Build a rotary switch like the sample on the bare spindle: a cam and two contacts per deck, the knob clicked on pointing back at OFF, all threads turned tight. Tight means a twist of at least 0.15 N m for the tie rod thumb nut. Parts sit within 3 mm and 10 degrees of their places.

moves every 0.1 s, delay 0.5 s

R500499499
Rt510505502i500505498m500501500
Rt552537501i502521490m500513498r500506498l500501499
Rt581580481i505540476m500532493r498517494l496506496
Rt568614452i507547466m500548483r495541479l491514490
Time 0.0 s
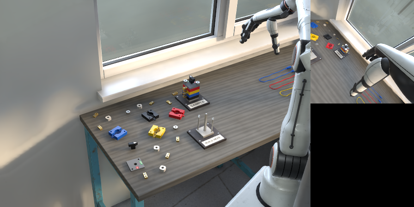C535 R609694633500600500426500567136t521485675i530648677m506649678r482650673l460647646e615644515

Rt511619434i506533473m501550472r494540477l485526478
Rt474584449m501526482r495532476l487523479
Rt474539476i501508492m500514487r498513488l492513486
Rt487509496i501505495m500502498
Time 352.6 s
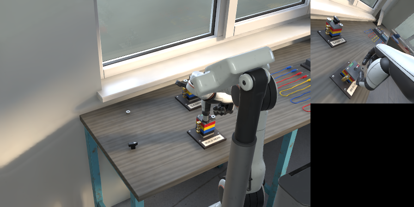C535 R558753581503600504567495574014t524542654i525592656m509562605r486557593l470555584e561642463

R452508520499498500500
R453512519500497501500
R453513519500497501500
R452513519500497501500
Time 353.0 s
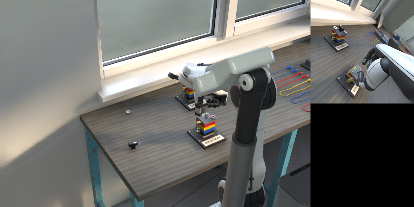C535 R548746585503600504566495575016t524540654i525594656m509562605r486557593l470555584e560642464

R452513519501497501500
R452513519
R452513519501498501500
R452513519500497501500
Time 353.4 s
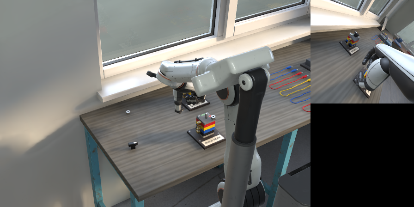C535 R527750593504600503564495577016t524540654i525594656m509562605r486557593l470555584e552645477

R453513518501497502500
R456514518501497502500
R456517518501497501500
R462519515501498501500
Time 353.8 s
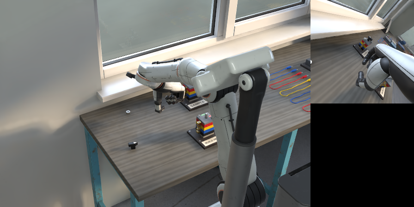C535 R506755602504600503562495579016t524540654i525594656m509562605r486557593l470555584e541651490

R468520513501498501500
R476517510
R484512507
R490507505501499502500
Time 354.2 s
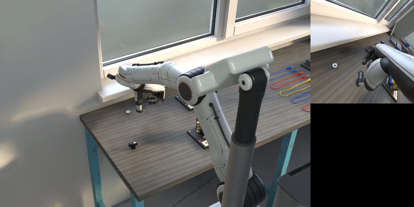C535 R486762610504600503558496581016t524540654i525594656m509562605r486557593l470555584e528661501

R495503502
hold
R500499500
hold
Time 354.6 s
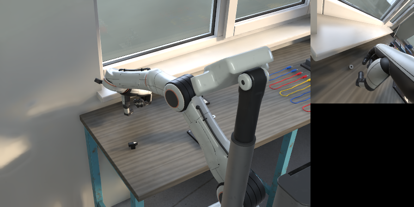C535 R472770616504600503557495582016t524540654i525594656m509562605r486557593l470555584e519673508

hold
hold
hold
hold
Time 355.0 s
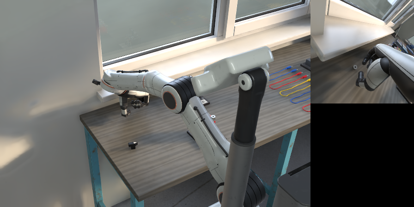C535 R470772617502600504556496583016t524540654i525594656m509562605r486557593l470555584e517675509

R502498500
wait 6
R498501502
R494503504
R491507505
R490509506
R493510504
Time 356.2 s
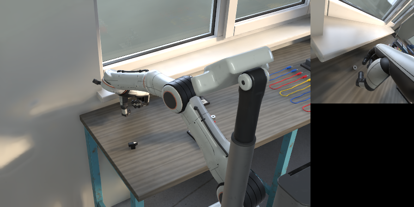C535 R470772617502600504556496583016t524540654i525594656m509562605r486557593l470555584e517675509

R497509502
R499506501
R500503500
R501502499
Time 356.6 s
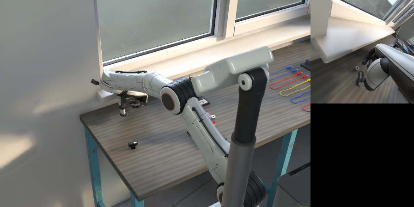C535 R468773619502600504556496583016t524540654i525594656m509562605r486557593l470555584e515678511

hold
hold
hold
hold
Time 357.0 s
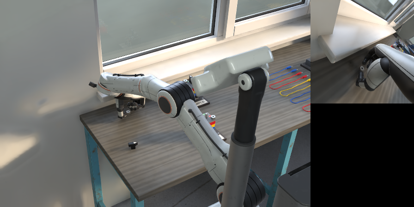C535 R465777620502600504556496583016t524540654i525594656m509562605r486557593l470555584e513682513

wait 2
Rt500506500i500495500
hold
Ri500495500
Ri500495500
Ri500495500
Rt500501500i500495500
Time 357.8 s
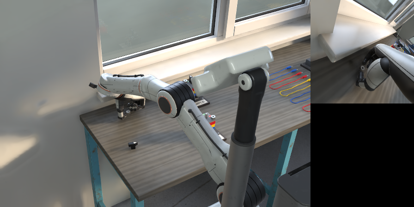C535 R465778620502600504556496583016t524540654i525594656m509562605r486557593l470555584e513682513

Rt500503500i501495500
Rt500499500i500499499
Rt501502499i501497498m500500499r500500499l501501499
Rt501506497i501494496m500500496r500500496l501501497
